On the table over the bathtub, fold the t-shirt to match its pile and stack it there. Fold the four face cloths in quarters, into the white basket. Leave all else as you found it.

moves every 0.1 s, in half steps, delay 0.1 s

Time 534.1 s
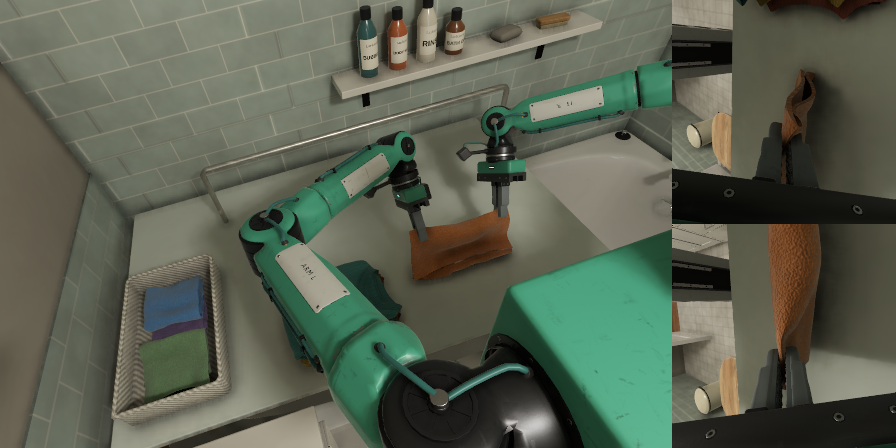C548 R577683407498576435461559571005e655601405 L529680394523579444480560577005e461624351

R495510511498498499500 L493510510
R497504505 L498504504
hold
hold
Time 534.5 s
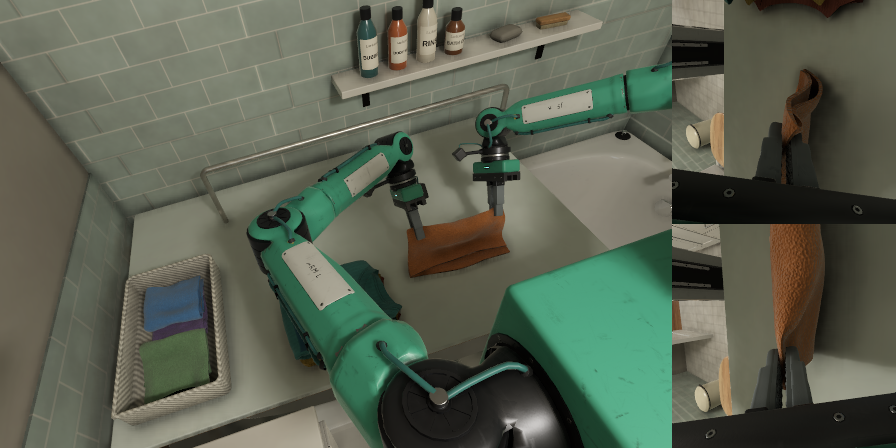C548 R576685409499576435461560570005e653602405 L529682396523579443480561577005e463625352

hold
R498502504 L497504503
R496506509498500499500 L496508509499500497500
R495512515 L495512515
R493518519 L493516519498502499500
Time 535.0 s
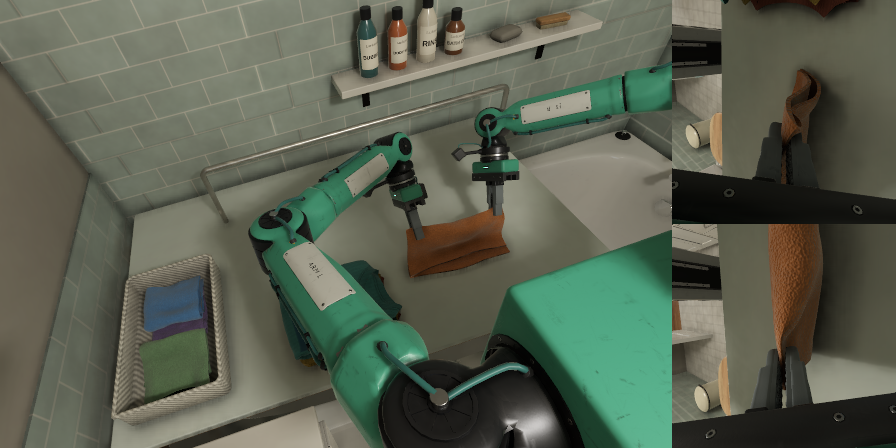C548 R576686410499576434461560570005e650604406 L528683398524579443480561576005e464626352

R493520521 L493518519498502499500
R493518519499500497500 L493520519
R493518519 L493520519498500499500
R493520519 L492520518
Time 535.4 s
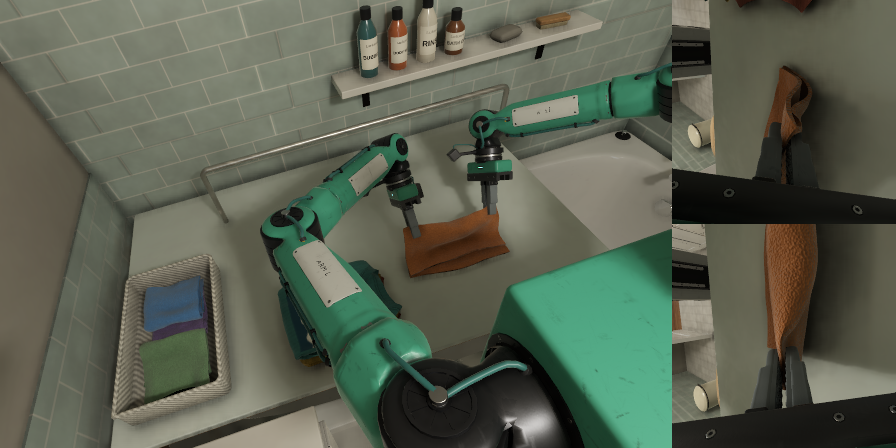C548 R574691416500575434462561569005e645608406 L527688403524577441481563575005e470628355

R493522519 L492522518
R494522517498500499500 L494522517
R495522515 L495522515498500499500
R495522515 L495522515
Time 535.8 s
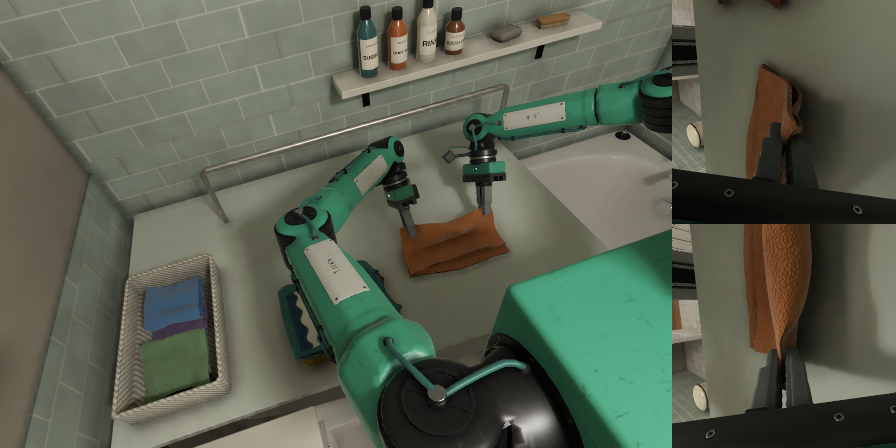C548 R573696420500574433462562569005e640612406 L525694408524577441482564575005e475630357

R495524515 L493524515
R494522513498498499500 L494524513
R496518509 L496518509
R496512505 L498512504
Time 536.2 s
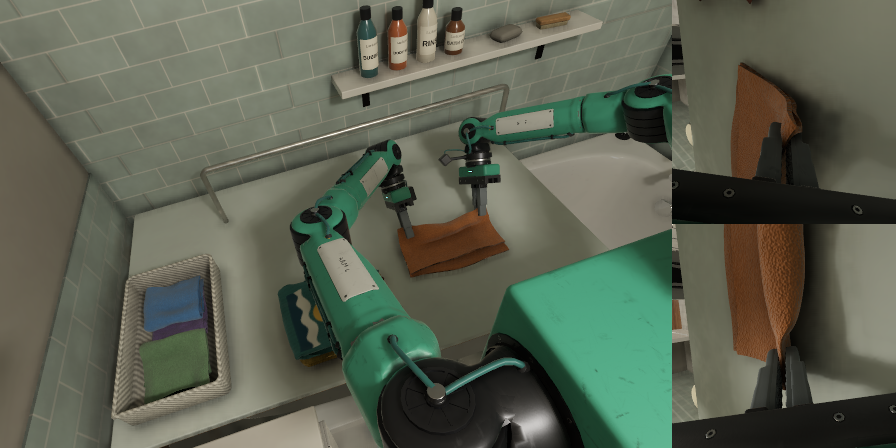C548 R572701424501574433461562568005e635617406 L524699411524576440482564575005e481632358

R499504502 L498506499
L499500497
hold
L501496498498500499500
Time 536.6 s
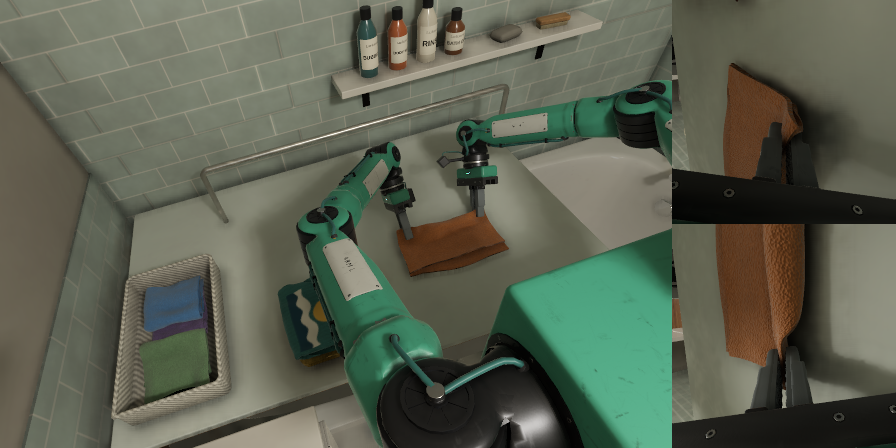C548 R572702424501574433461562568005e634618406 L524700412524577440482564575005e481633358

hold
hold
hold
hold
R500496496500500500510 L500496496500500500510
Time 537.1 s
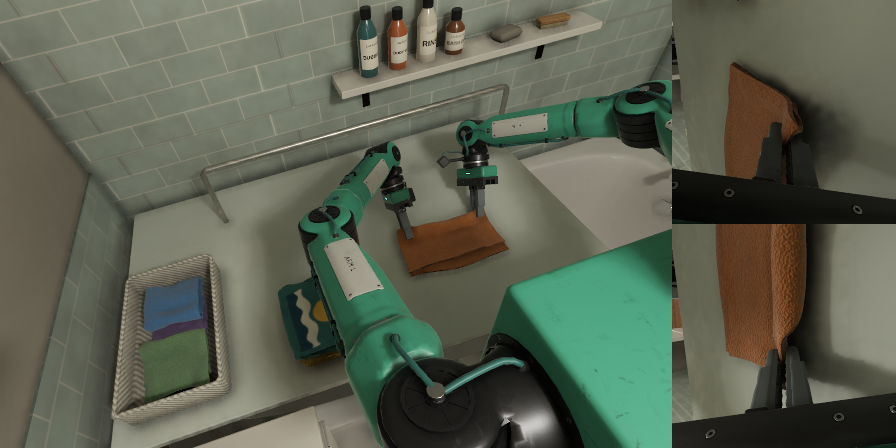C548 R572702424501574433461562568005e634618406 L524700412525576440482565574005e482633359

R503494495500500500512 L501496494500500500511
R503492493 L500494491
R504492491500500500510 L501492487500500500522e497492501
R504492491 L501490487
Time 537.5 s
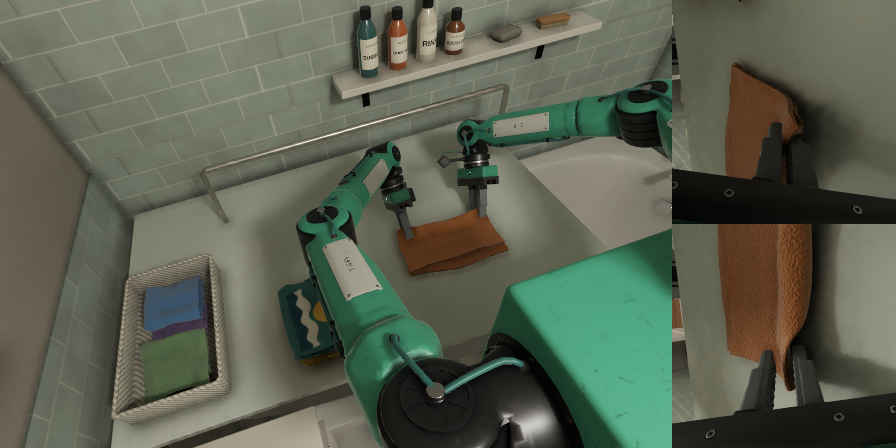C548 R572701423501574433461562568027e636617406 L524699411525576440482564574005e480632358

R504492491500500500505 L501490489500500500527
R503492493 L502494492
R501494494 L503494495
hold
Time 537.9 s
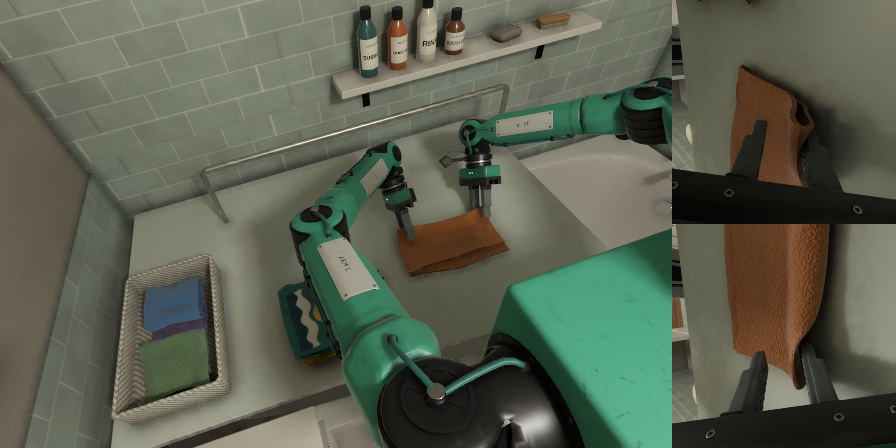C548 R573700422501574433461562568032e637616406 L525698409524576440482564574032e479631358

hold
L500498496
hold
R501496498 L499498497
R500492504 L496494505
R498488514 L494486513
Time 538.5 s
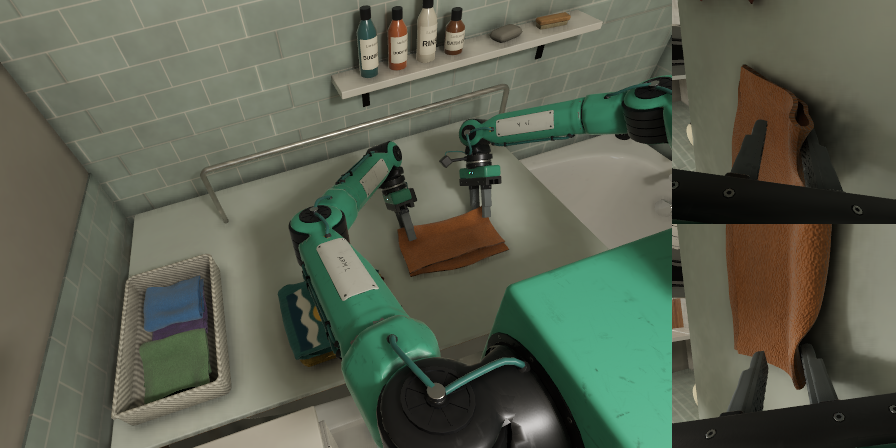C548 R573700422501574432461562568032e637616406 L524698409525576440482564574032e479631358

R496480522504502500500 L491480520504500500500
R497474525509502500504 L489476524508500502503
R498472523518504499500e500466504 L490472522517500506500
R498472519528506497506 L492470518525498507503
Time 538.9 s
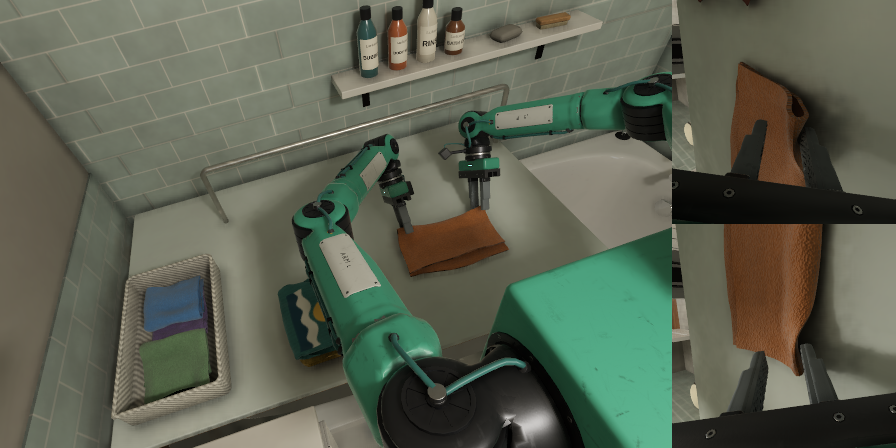C548 R572696428500577436462559571036e637611407 L523693415524579443481561577035e479627359

R499470517534506498500 L490470513530496507500
R499470513533506500500 L492470512530496507500
R500476509525504498500 L497476507523498506500
R502482505516502499500 L498482504516498503500
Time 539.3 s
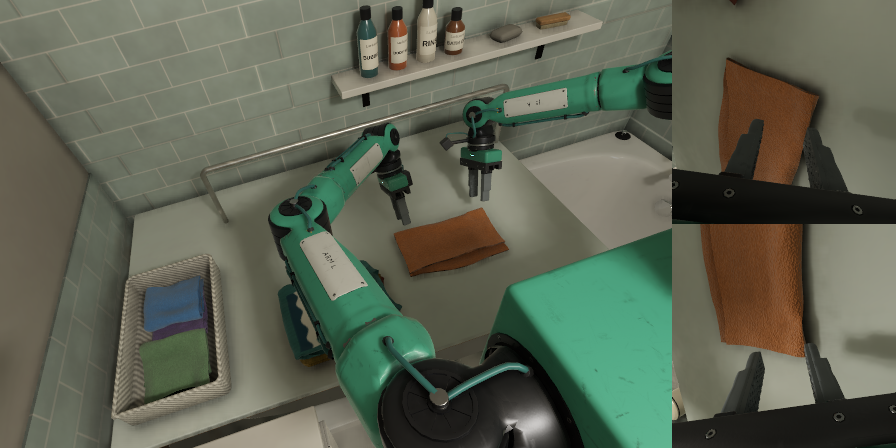C548 R572690431499590455467542585039e643600407 L521687418520590462477542588039e469622356

R499492502509502500500 L500492500508500502500
R500496500 L498496499
hold
hold
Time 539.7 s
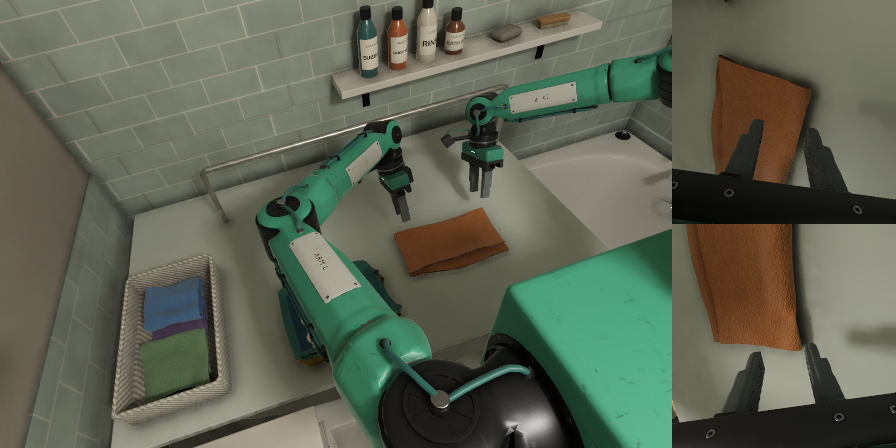C548 R572689432499592461468537587039e644598407 L521686419519592467476537590039e467621355

R506486496504498500500 L503492495504492502505e496490500
R514474498507498499500 L508484493506484505512
R521460497511498501500 L514476489507476508500
R525454498514496502500 L517474486509470509507
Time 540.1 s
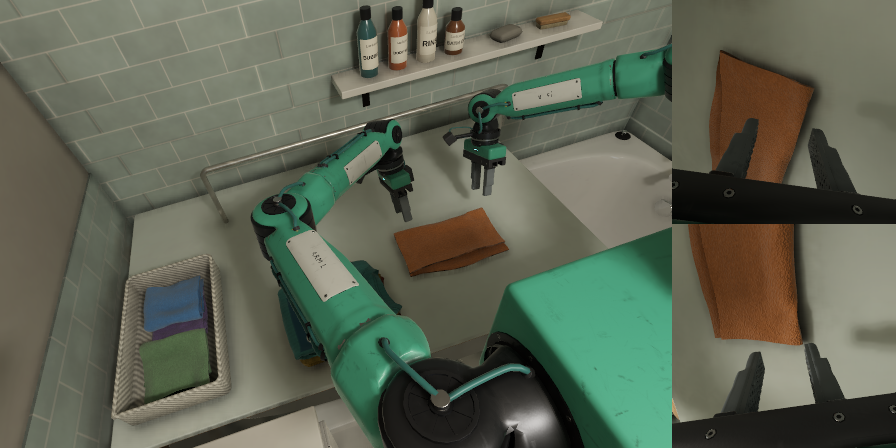C548 R574685432499593464467534588039e649594406 L522684418519594471468534588051e464618354

R529450500514496502500 L519476487511466509500
R527452499515496500500 L521478488513466510507
R527454499515496500500 L521482488511466509500
R527456499515496500500 L521484488511466509507
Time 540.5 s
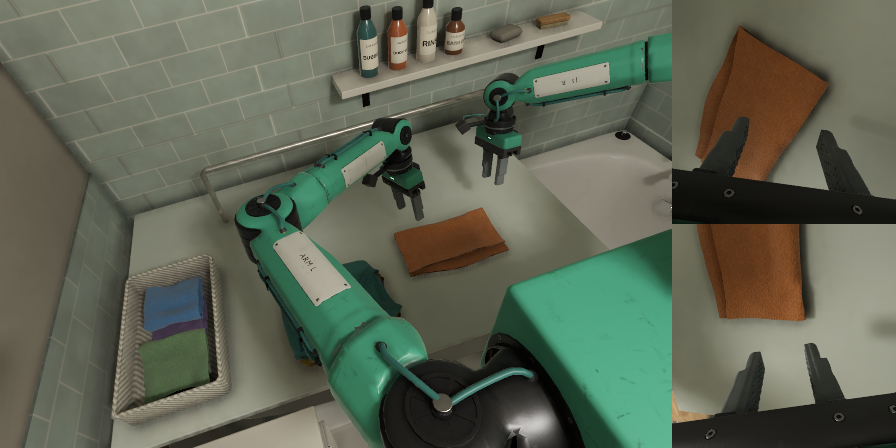C548 R581674433499597476463522591039e658586403 L527679415518597486442522578065e459615351

R527456499515496500500e528466487 L524490487510468511500e497484501
R525458498513496501500e526468486 L526494486508468510505e504484506
R525462498511494501500 L526496486505466509500e511492509
R525466498507494499500 L526500486501464507505e515496511
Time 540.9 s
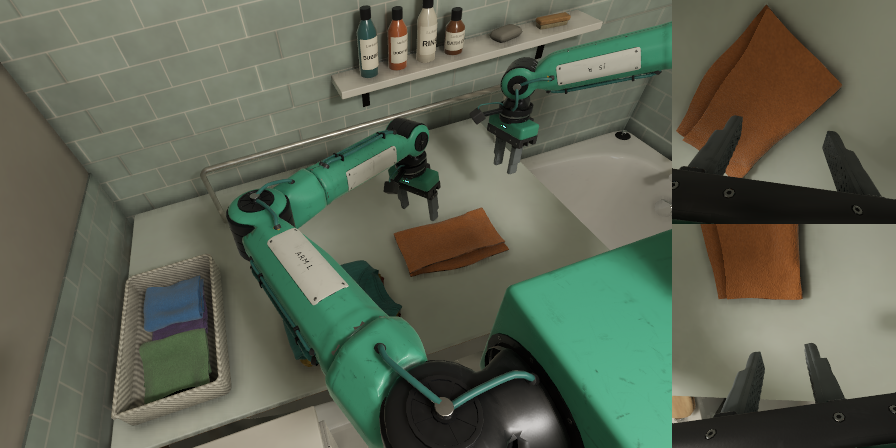C548 R586666433499599485461513591039e665578399 L532678413513599495425513564077e458612351

R523466497506494501500 L530502487499464506500
R523468497506496501500 L530504487499464506505
R523468497507496499500 L532506484499464506500
R523470497507494499500 L533508485499464506505
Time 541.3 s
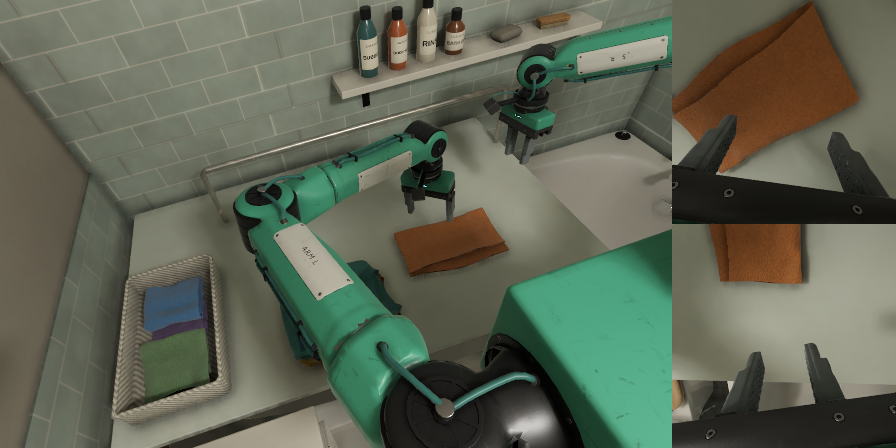C548 R592659433499600491457508590039e671575396 L539679410508600498408508538087e462612354

R522470495507494499500 L533508485499464506500
R523468497507494499500 L535510485501466507506
R523466497506494501500 L535512485501466507500
R524466496506496501500 L535514485499464506500e532504517
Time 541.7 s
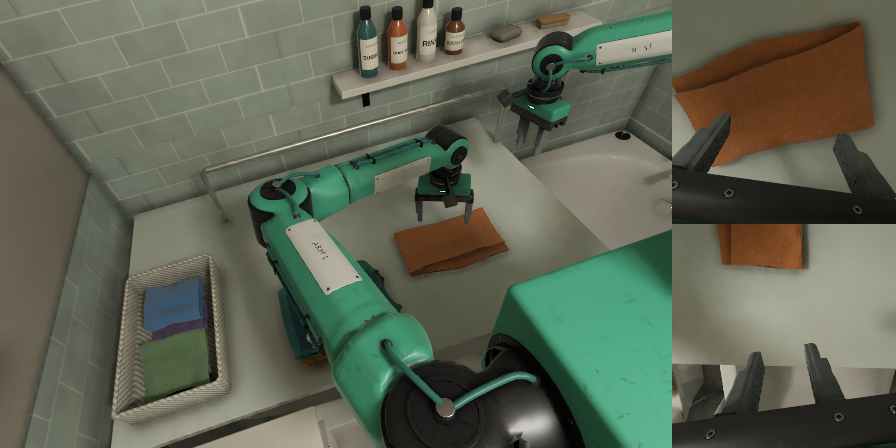C548 R597653433500600496453504588039e677572392 L546681408504600500401504516098e468613357

R527462495507496499500 L533518485499464506500e536504519
R528458495504494500500 L533522485500464504500
R528454495502492501500e524486482 L533536485501464503500
R528452495500494500500 L533548485500466500503
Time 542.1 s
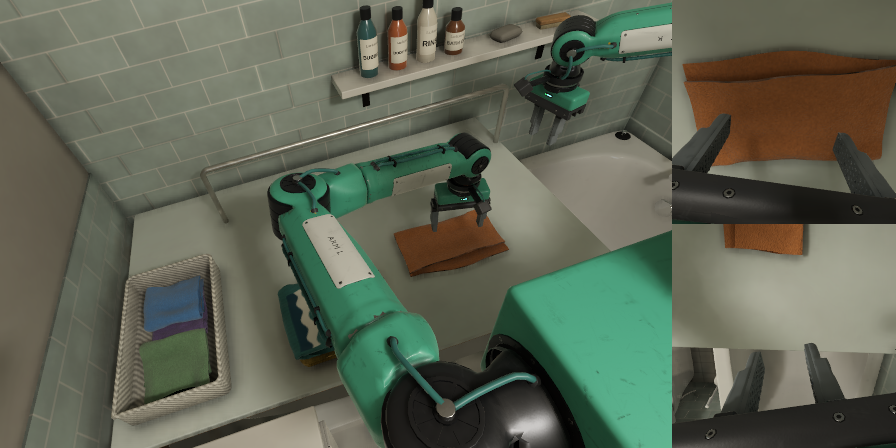C548 R603645433499600500450500586039e684570388 L554686405500600500401500489098e475615360

R524460496501494498500 L528546487500472500500
R518472495 L519532493500480500500
L509516495500490500500
R500494496
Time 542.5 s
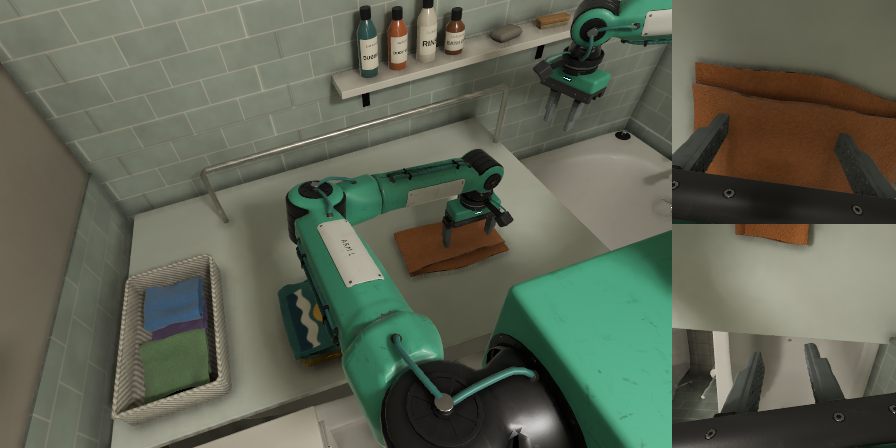C548 R608638432500600500447500585039e688568385 L559695403500600500405500470101e479620361

hold
hold
hold
hold
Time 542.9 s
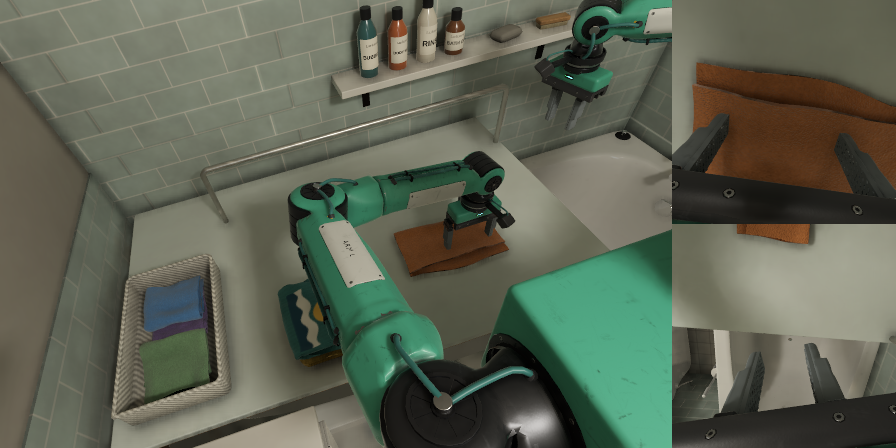C548 R608638432500600500447500585039e688568385 L559695403500600500405500470101e479620361

L499504497
L499512497
L498522499
L498524499
L498520499
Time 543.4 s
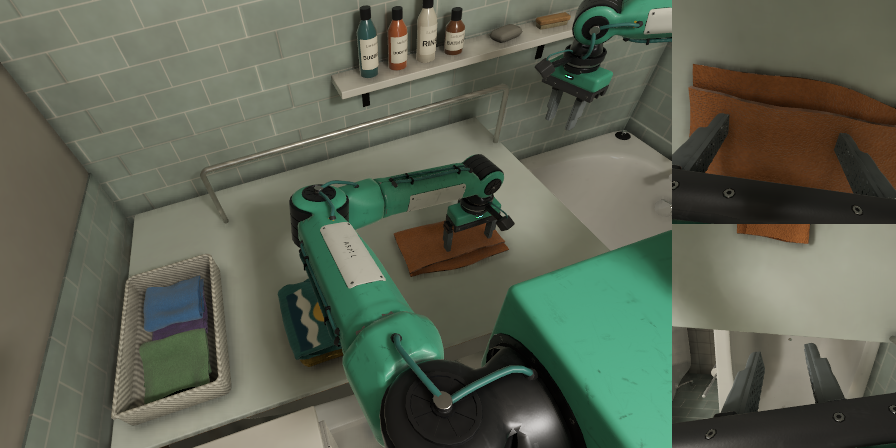C548 R608638432500600500447500585039e688568385 L559699403500600500405500470101e479623361

L499514497
L499506497
hold
L499498497500500500497
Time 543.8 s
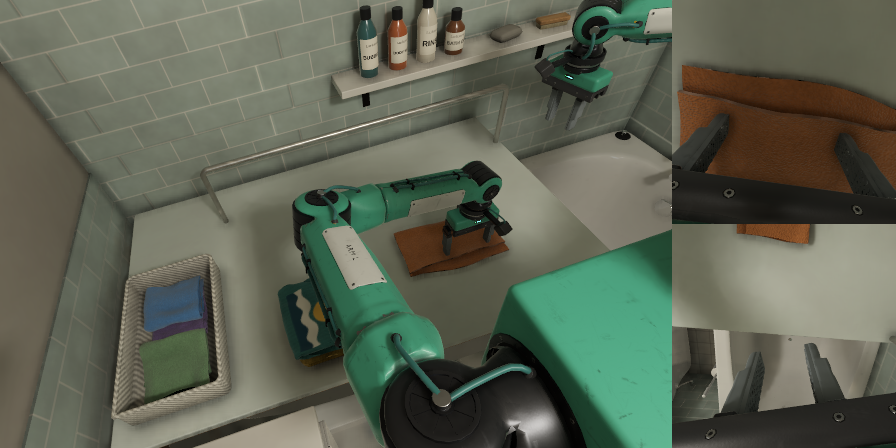C548 R608638432500600500447500585039e688568385 L559702403500600500405500470101e480624360

L499498497
hold
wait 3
L499500497501500498503
hold
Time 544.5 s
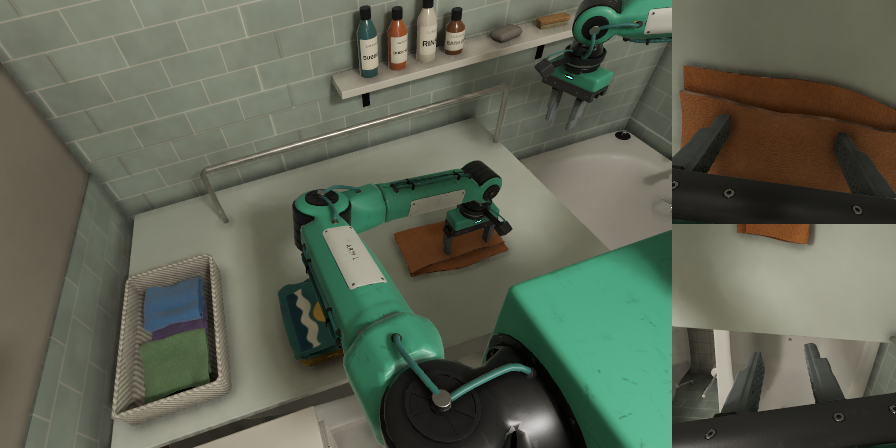C548 R608638432500600500447500585039e688568385 L559702403500600500405500470098e480624360

L500498496
L501498494500500500497
L502500490
L501500487
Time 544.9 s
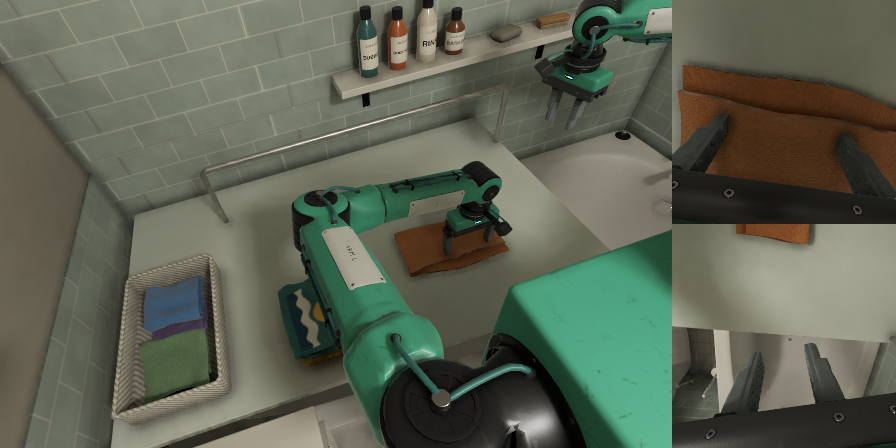C548 R608638432500600500447500585039e688568385 L559702403500600500405500470098e480625360

L501498487
L501498489
L502500490
L503500488
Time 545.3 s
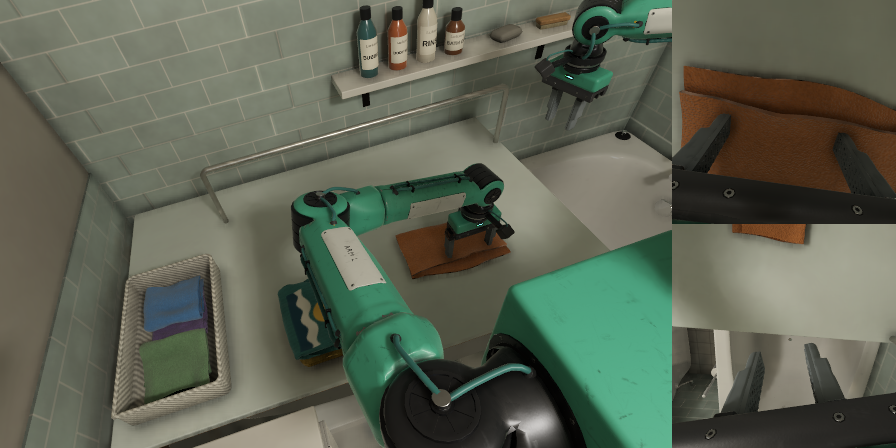C548 R608638432500600500447500585039e688568385 L560702401500600500405500470098e479625360

L501500487500500500503
L501498487
hold
L500500496500500500497
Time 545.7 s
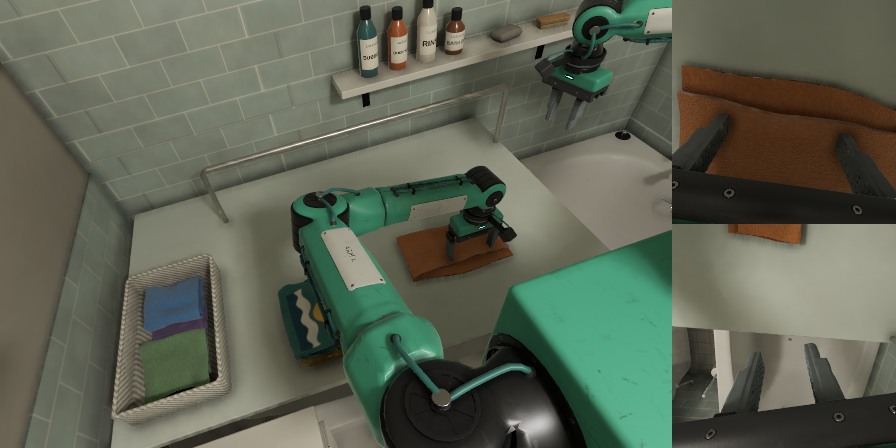C548 R608638432500600500447500585039e688568385 L561702399500600500405500470101e479625360

hold
hold
L499498497
hold
hold
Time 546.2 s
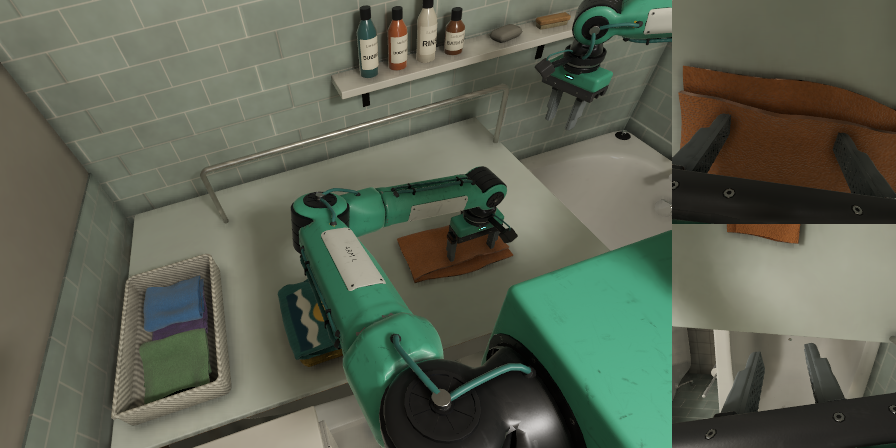C548 R608638432500600500447500585039e688568385 L561702399500600500405500470098e479625360

L498488499
L497478505500500500503
L494472517
L491474529
L487482538
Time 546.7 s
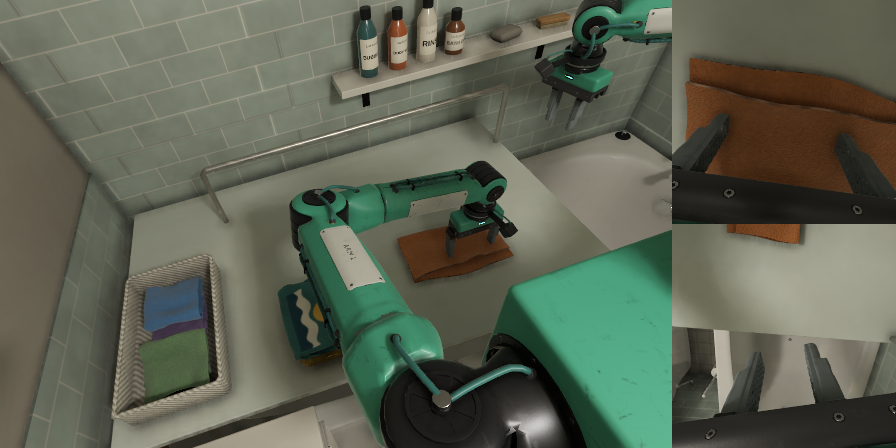C548 R608638432500600500447500585039e688568385 L560698401500600500405500470101e479623360

L484488543
L484494543
L484496543
L484500543e518496508
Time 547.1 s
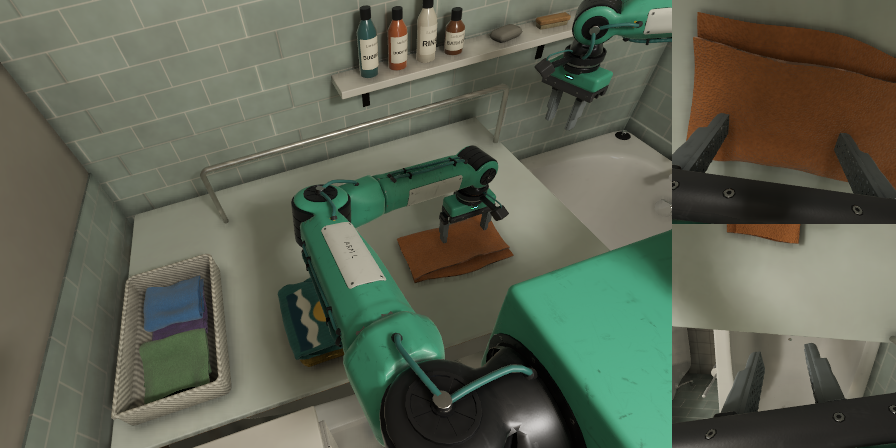C548 R608638432500600500447500585039e688568385 L557696411500600499405500470101e481622361

L485502542
L484510539
L487518534
L491520520
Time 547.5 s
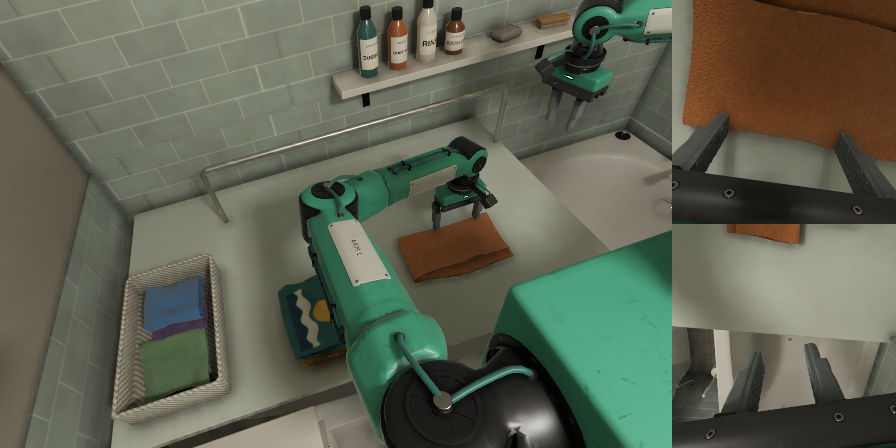C548 R608638432500600500447500585039e688568385 L554698421500600499405500470101e485623362

L497518507
L497512501
L499502497502500501497
hold
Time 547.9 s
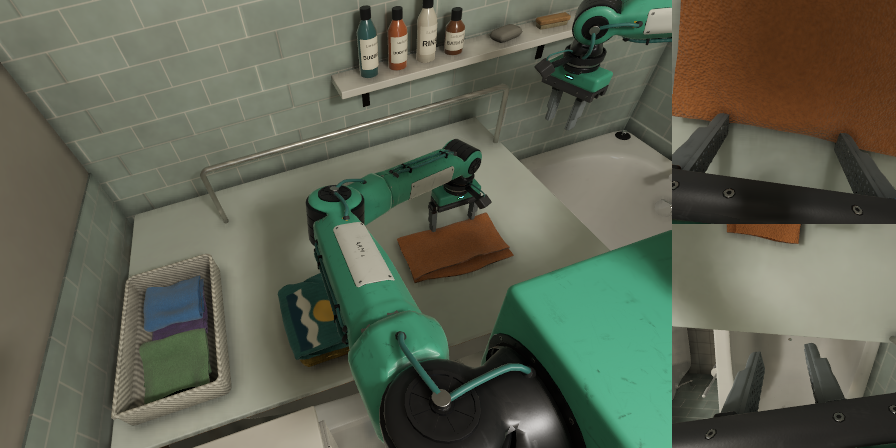C548 R608638432500600500447500585039e688568385 L554701423500600499405500470101e486624362

hold
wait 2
L500498496
L500498491
L501498489500500500503
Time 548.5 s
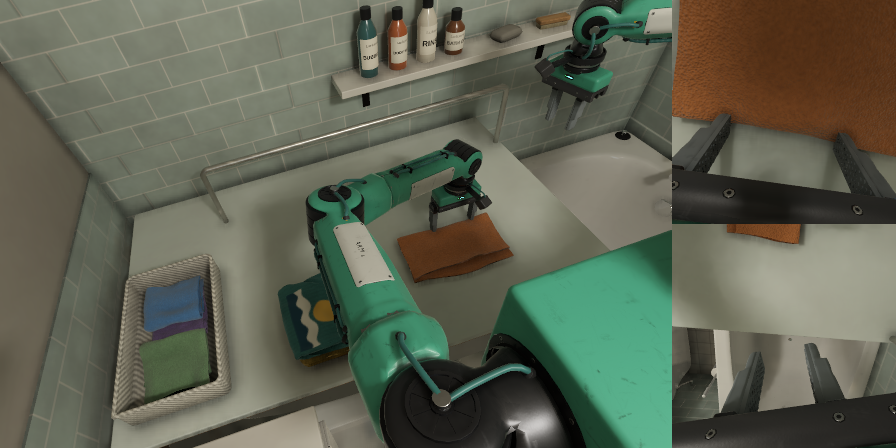C548 R608638432500600500447500585039e688568385 L554701422500600500405500470098e485624362

L501498487
L501498487
L501500487500500500497
L504500486
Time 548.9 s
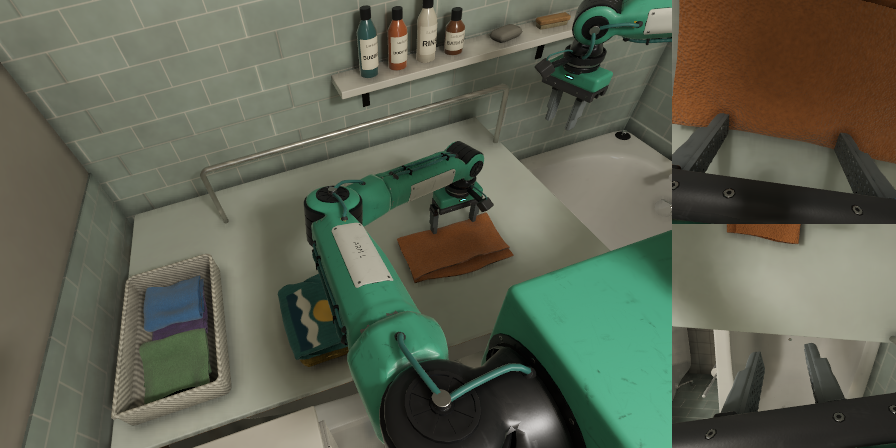C548 R608638432500600500447500585039e688568385 L554701420500600500405500470101e485624362

L504498486
L501498487
L501498487
L502498490
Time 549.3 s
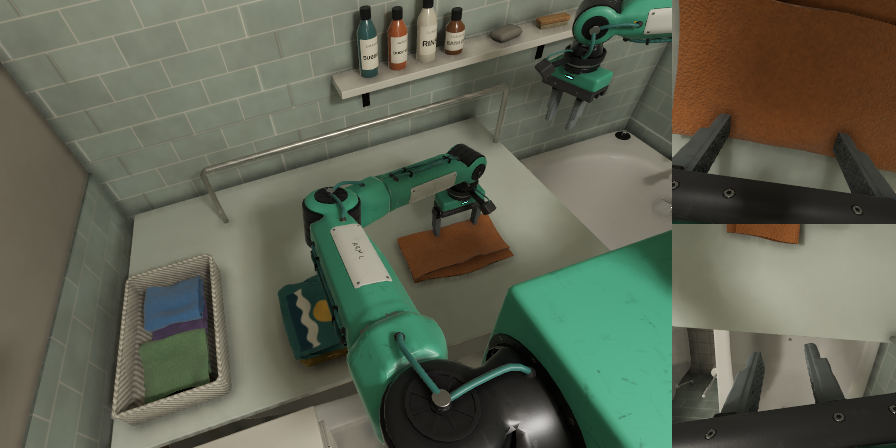C548 R608638432500600500447500585039e688568385 L555701418499600500405499470098e484625362

L502498492
L500498496501500498503
hold
hold
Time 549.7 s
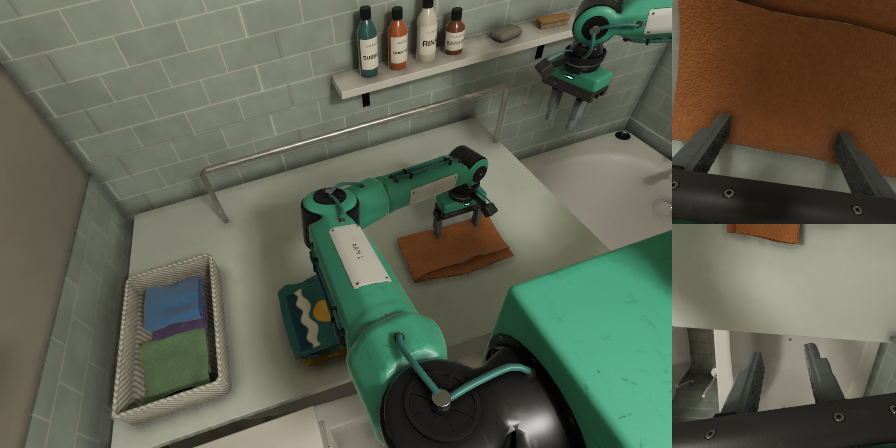C548 R608638432500600500447500585039e688568385 L555701417500600500405500470101e483625361

L499498497500500500497
hold
hold
L498488495
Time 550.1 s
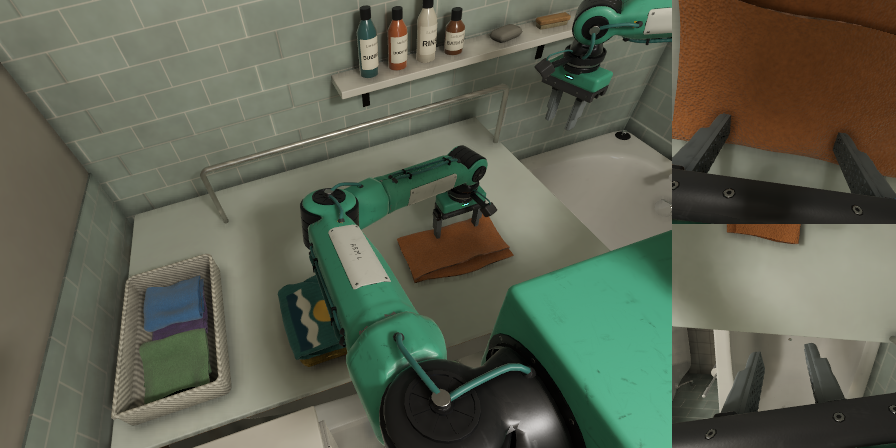C548 R608638432500600500447500585039e688568385 L555701417500600500405500470098e483625362

L497478492500500500497e497484503
L493470486
R499496497 L488470477500504500497
L486474467
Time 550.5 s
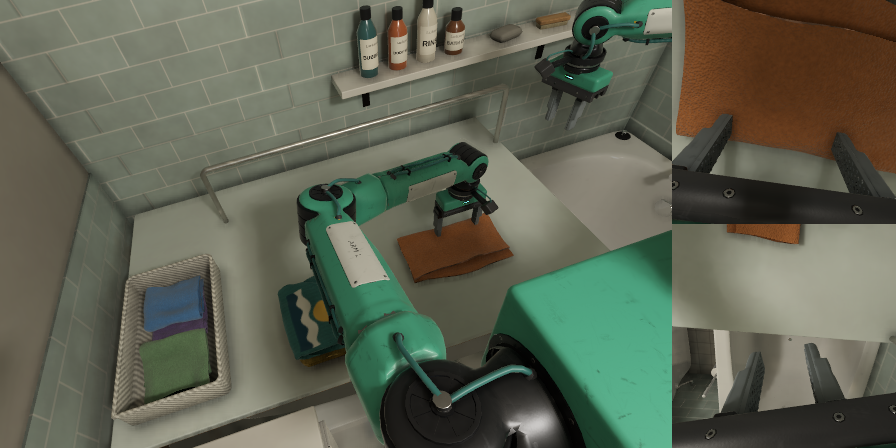C548 R608638432500600500447500585039e688568385 L554696414500600500404500471092e480621361

L487480461500504500500
L485488460500504500500
L485492460500504500496
L486494467
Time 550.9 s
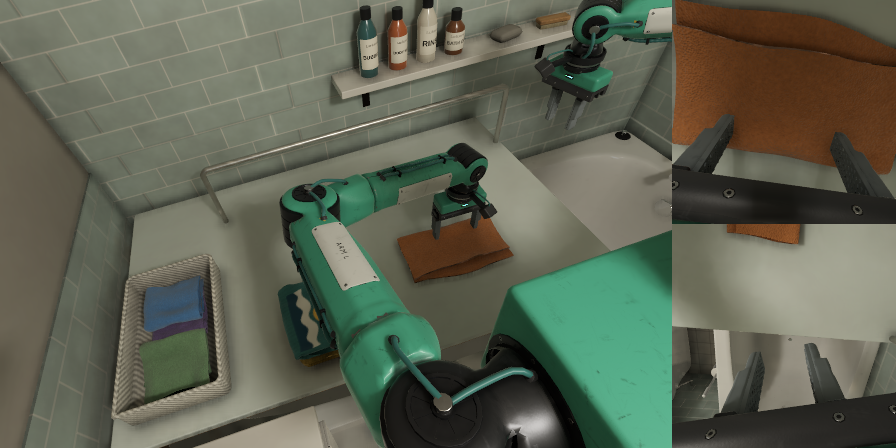C548 R608638432500600500447500585039e688568385 L551693408500600500403500474088e473620359

L491496476500502500500
L495498487
hold
hold
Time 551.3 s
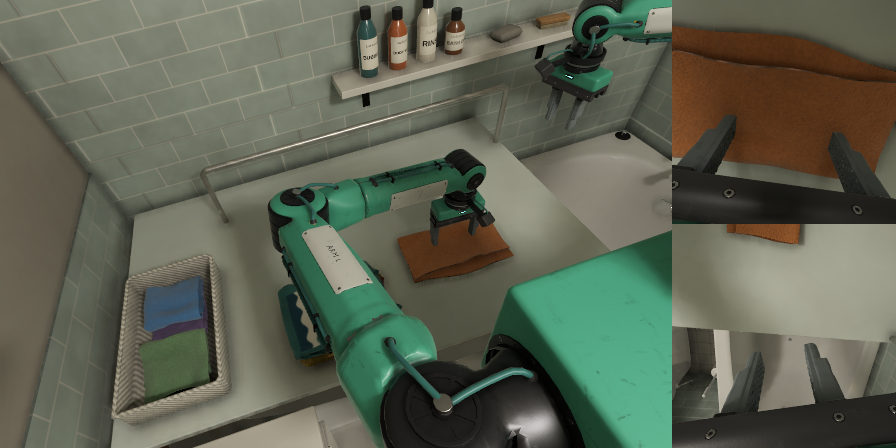C548 R608638432500600500447500585039e688568385 L550693404500600500403500475088e471619358

L499504497
L500512500
L500520500
L501522498
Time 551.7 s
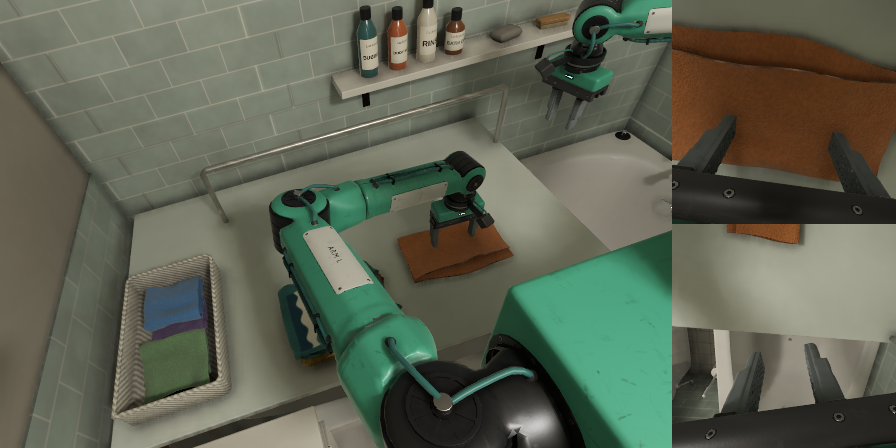C548 R608638432500600500447500585039e688568385 L550696404500600500403500475088e472621358

L501524498e510510502
L502522501500500500500
L500518500
L498514499
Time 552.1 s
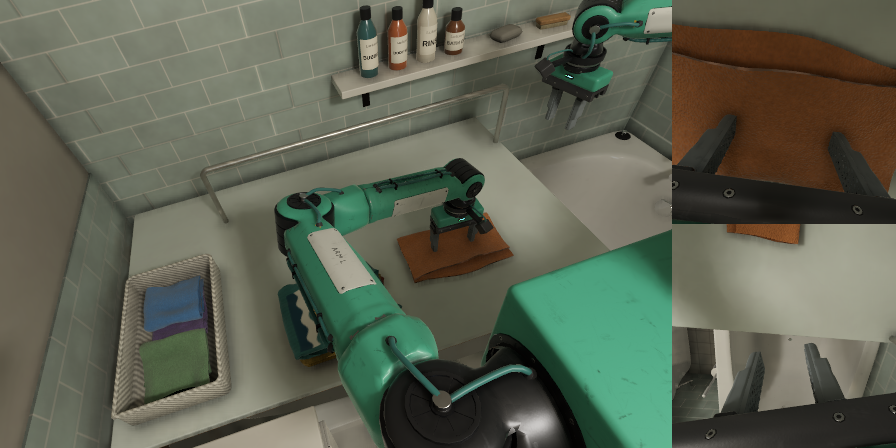C548 R608638432500600500447500585039e688568385 L551701404500600500403500475088e473623358

L498506499500500500500
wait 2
R499498497
L499500497
L499502497
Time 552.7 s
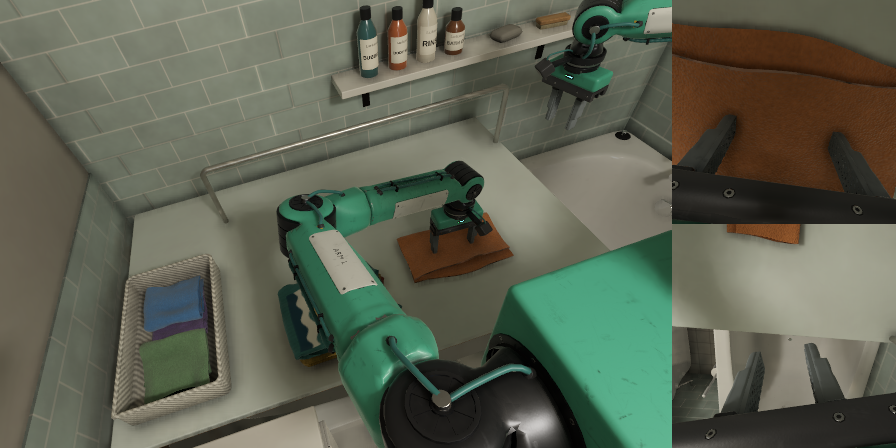C548 R608638432500600500447500585039e688568385 L551702405500600500403500475088e473624358

L499502497
L499502497500500500492
hold
L499502497
hold
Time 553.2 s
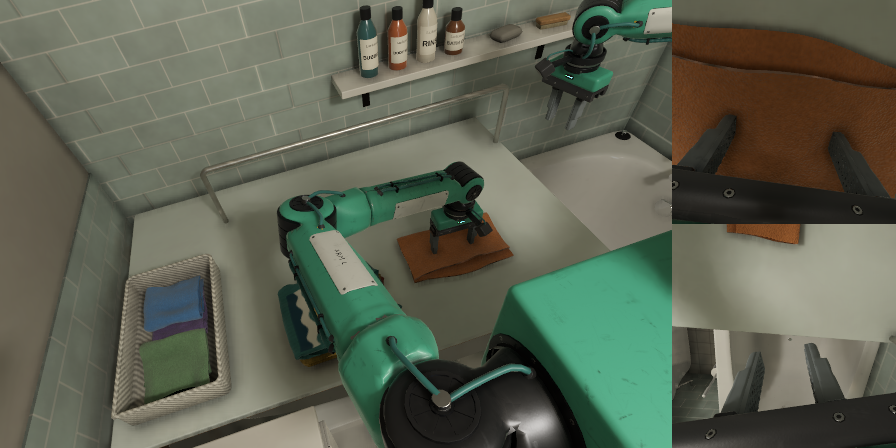C548 R608638432500600500447500585039e688568385 L551702405500600500403500475085e474624358

L499502497
L499504497500500500497
hold
hold
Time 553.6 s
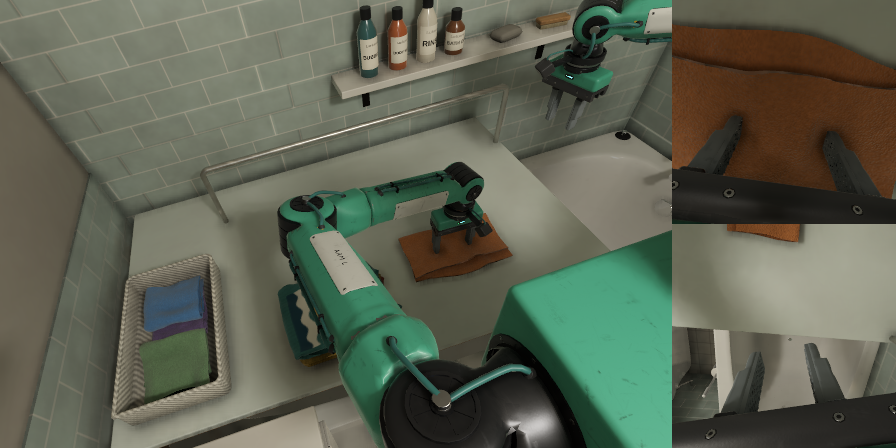C548 R608638432500600500447500585039e688568385 L551703405500600500403500475077e474624358

L499502497500500500494
hold
L499502497500500500497
hold
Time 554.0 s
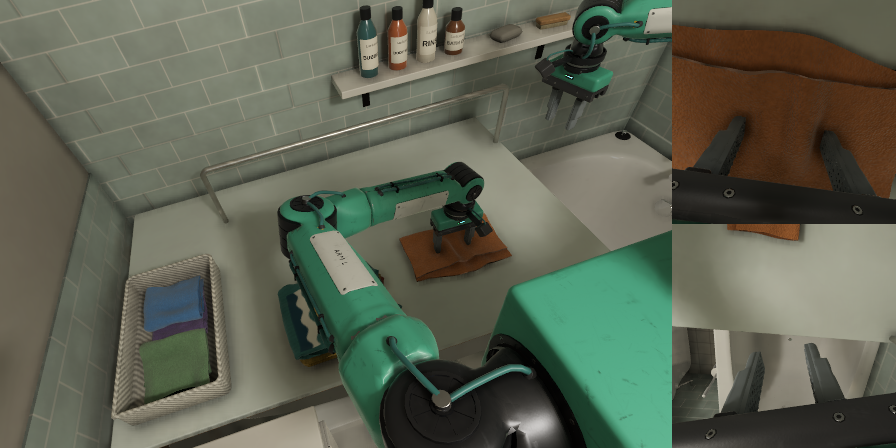C548 R608638432500600500447500585039e688568385 L551702405500600500403500475069e474624358

L497504497500500500493
hold
L497502497500500500490
hold
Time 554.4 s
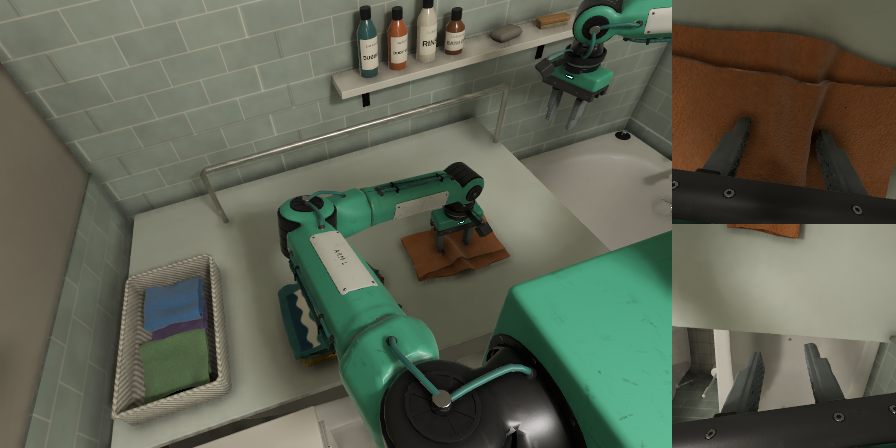C548 R608638432500600500447500585039e688568385 L551702404500600500403500475052e474624358

L499504497
hold
L497502497500500500492
hold
L499504497
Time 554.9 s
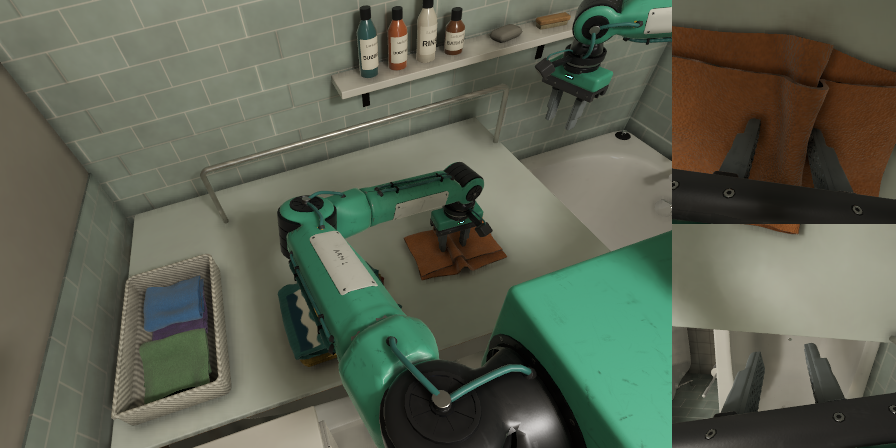C548 R608638432500600500447500585039e688568385 L551703404500600500403500475044e474624358

hold
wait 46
L499502497500500500490
hold
hold
